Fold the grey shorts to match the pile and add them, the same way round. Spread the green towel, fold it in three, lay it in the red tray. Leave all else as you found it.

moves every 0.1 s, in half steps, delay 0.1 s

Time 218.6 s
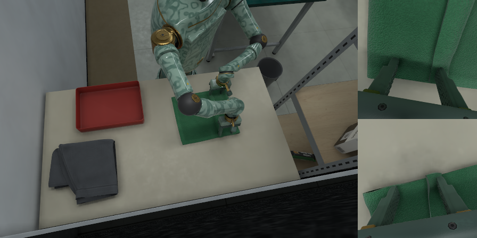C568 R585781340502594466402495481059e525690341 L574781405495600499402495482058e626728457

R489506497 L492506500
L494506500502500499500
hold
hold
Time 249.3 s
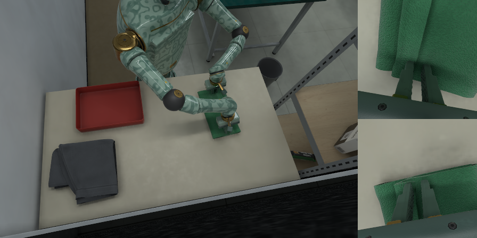C568 R588780343523593470404516475014e511699350 L572780407515599503404515475014e601724467

R507504502498500507507 L507508502498500509508
R507504502498500507500 L509506504500500506500
R509504502500500506508 L509508504499500504509
R509504502499500504500 L511508503499500504500e500512515
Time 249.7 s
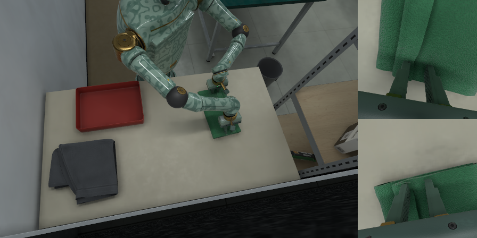C568 R590780343518593469404510475025e514699354 L573780407509600502404509475024e601724470

R507504502499500504507 L511508503501500504508e499512513
R509506502 L511508503501500502500
R509504502501500502508 L511506503501500502508
R509504502499500502500 L512508505
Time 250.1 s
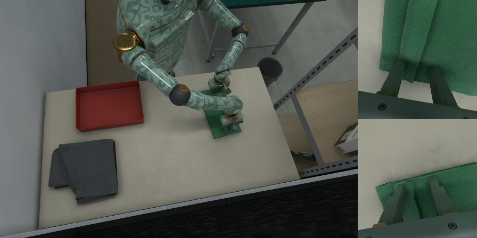C568 R591780344515594469403507475038e516700357 L575780407506600501403506476039e602726472

R509504504499500502507 L509508504501500502507
R509504504501500502500 L509506504
R509504502501500502507 L509506504500500500507
R509504502 L512506505
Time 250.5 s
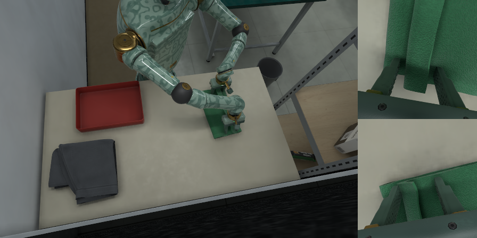C568 R593780344513594468403505475053e519701359 L577780408504600501403504475053e602726474

R507502502500500500507 L509506504500500500507
R507502502500500500500 L507506502
hold
L503506503501500498497
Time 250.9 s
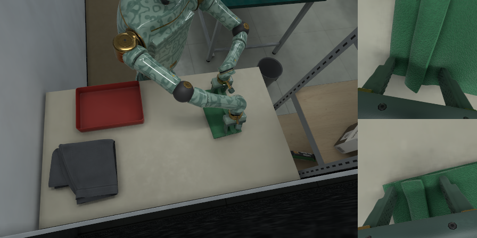C568 R594780344512594468403504476068e520701362 L578780408503600500403503475067e603726475

R500504500 L502506501501500498490
L502506501501500498505
L502506501501500498509
hold
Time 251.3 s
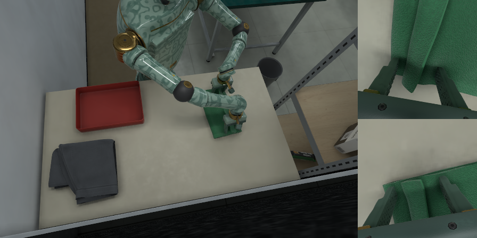C568 R594780345512594468403504475067e520701362 L579780408503600500403503475067e603726475

hold
hold
hold
hold
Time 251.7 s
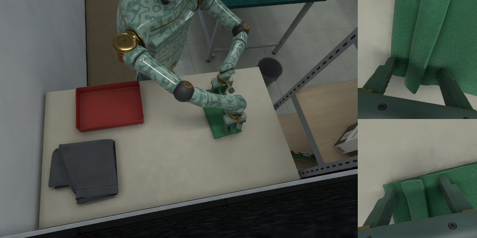C568 R594780345512594468403504475067e520701362 L578780408503600500403503475067e603726475

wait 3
R501496502 L501498502501500496500
R499488502501500498500 L501490502
R499486502501500496500 L501488502501500496500
R501486502502500493500 L503488503502500493500
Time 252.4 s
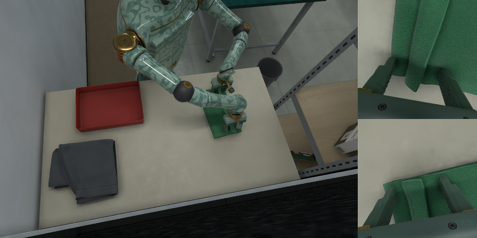C568 R594779345513594468403505475067e520700361 L579779408504600500403504475067e603725475

R507490502502500493500 L509490504502500491500
R513494503502500491500 L515494502503500489500
R520496505503500489500 L522496505503500489500
R524496506503500487500 L526496506503498489500
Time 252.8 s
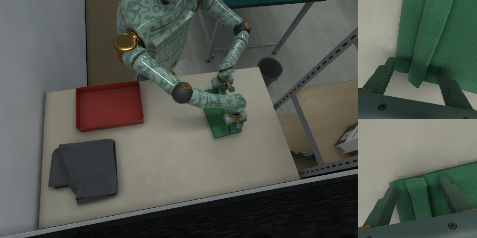C568 R596777345517594469404510476067e519699359 L580777409510600502404510476067e604723474

R524496506503500487500 L526496506503500489500
R524494506503500489500 L522494505503500489500
R524490504502500491500 L520490505501500489500
R524490504502500491500 L519490503501500489500
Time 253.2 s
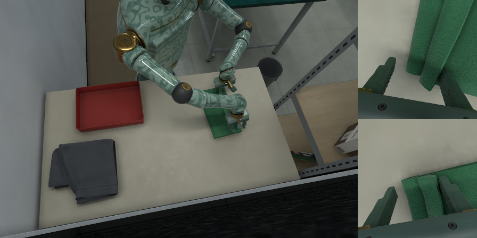C568 R601776346525592472405519476067e519700359 L586777410517598505405518475067e605721473

R526490506502500491500 L520492505502500491500
R526490506502500491500 L522492505502500491500
R524490506502500491500 L522490505502500493500
R520490505 L517488504501500496500
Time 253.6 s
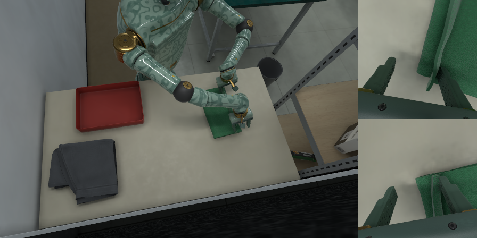C568 R606774347531591473406525476067e520701362 L590775411524597506406525476067e606718474

R513488503 L509486502501500498500
R507486502 L504486501
R504482501 L502484501500500500500
R502480499 L502480501499500502500
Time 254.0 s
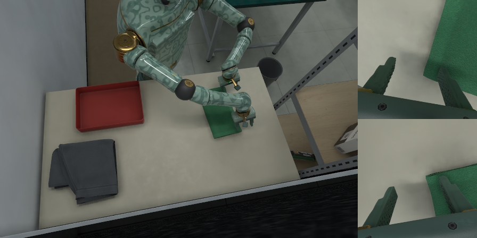C568 R610772348533591473407527477067e522701364 L593772411526596507407527476067e607716474

R500478500499500502500 L501478502499500504500
R498478501497500505500 L498480501499500504500
R499486502499500504500 L498486501
hold
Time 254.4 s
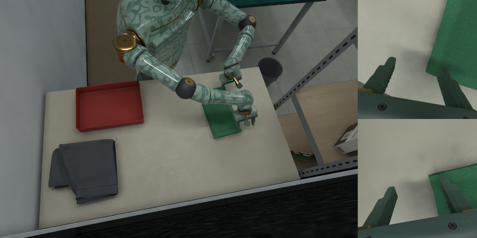C568 R610768348531591473406525476067e523698364 L593768411524597506406525476067e608714475

hold
hold
R478508495496500509500 L476508494497500511500e494518500
R458516490495498520500 L453518485495500520503e487530497
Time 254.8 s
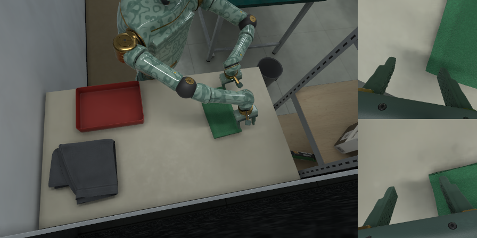C568 R610767348530591473406524476067e523698365 L593768411523597506406524476067e608713475

R451520488496500524500 L446522483493500522500
R454520489495500522503 L451520486495500522500
R459520494494500518500 L458520488497500519500
R467518494496500516500 L466520490496500516500
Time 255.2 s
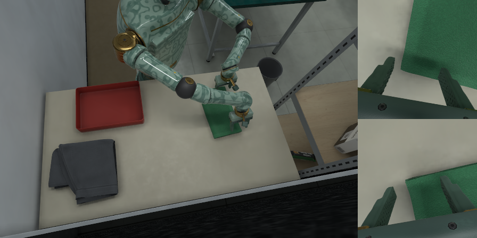C568 R600772346516594469403508475070e522698364 L582772408507600502403507475070e605719474

R476516496497500511500 L475518492496500509500
R485516500498500507500 L483518498498500507500
R492518500 L491518498
R496520501501500502500 L498520501
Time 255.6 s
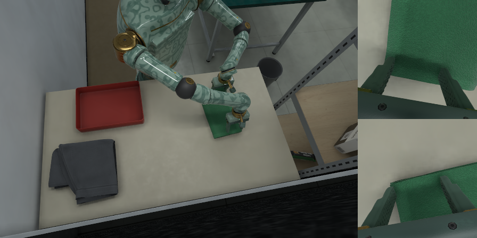C568 R596775345509594467403501475070e522699364 L578776406500600500403500475070e603723474

R500520500 L500518500
R501518502 L500516500
R501514502 L498514501
R498510501 L499512502
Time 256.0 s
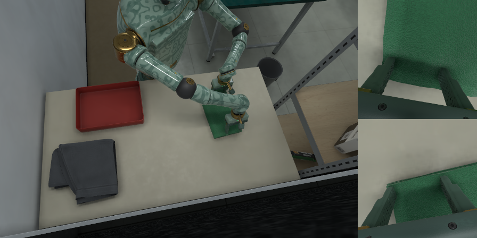C568 R596779345509594467403500475070e523702366 L578780406500600500403500475070e602726474

hold
hold
R500504500
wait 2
R498504499 L498508501
R494502500500500500495 L496506499500500500496
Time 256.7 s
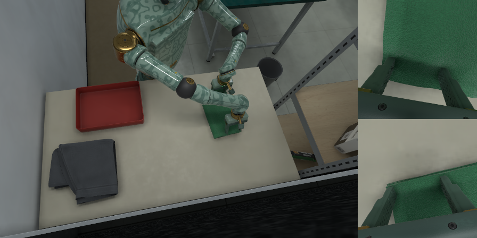C568 R596780345509594467403500475070e523703367 L578780406500600499403500475069e602726474

R493502498 L492506500
R493504498 L492506500502500499495
R493504498502502499495 L492506500
R491504498 L492506500500500500495
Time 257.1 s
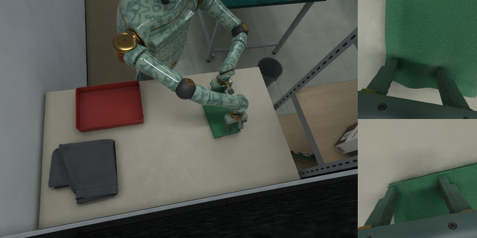C568 R595780345509594467403500475065e522702365 L577780406500600499403499475061e602726474

R491504498500500500495 L491506498
R491504498 L492506500500500500495
R491504498500500500495 L492506500
R491504498 L494506500502500499495
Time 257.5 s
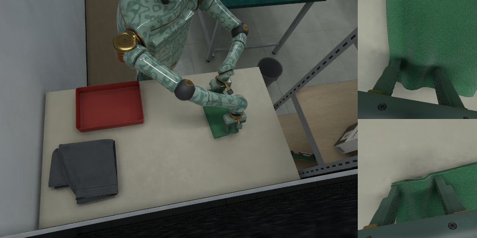C568 R594780344509594467403501475055e521701363 L575780406500600499403499475051e601726473

R493504498501500502495 L492506500
R493504496 L492506500500500500495
R493504496500500500495 L492506500
R491502496 L494506500500500500495
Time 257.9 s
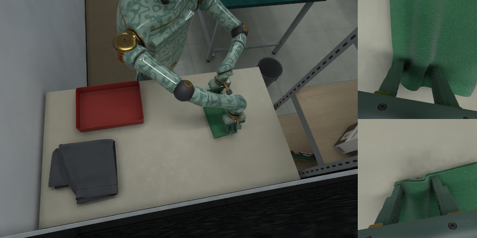C568 R593780344509594467403500475046e521701362 L574780405500600499403500475041e601726472

R491504498500500500495 L491506498
R491504498 L492506500502500499495
R493504498500500500495 L492506500
R493504496 L492506500501500502495
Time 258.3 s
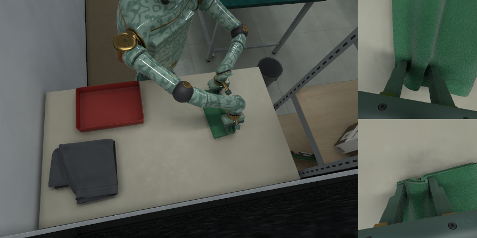C568 R591780344509594467403500475036e519700360 L573780405500600499403500475033e601726472

R491502496500500500495 L492506500
R491500496 L492504500500500500495
R495502497501500502495
L496506501502500499495
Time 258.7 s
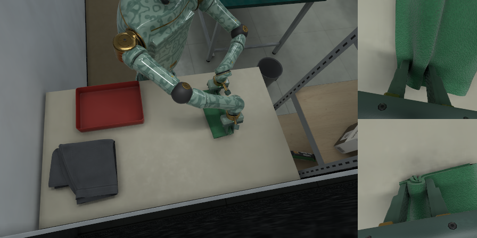C568 R590780343509594467403501475028e518699358 L572780405500600499403500475026e601726471

R498502499500500500495
L499506502501500502495
R499502498500500500495
L501506502502500499495
